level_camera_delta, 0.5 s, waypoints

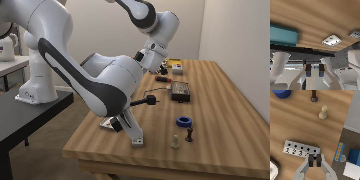R 20 388 692, 54 84 13, 23 0 -97, 6. L 27 282 991, -49 85 -22, 28 -8 -96, 16. Camera 443, 1 34 94, 100 -3 0

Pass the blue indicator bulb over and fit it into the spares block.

R508516502500500500499 L500500500
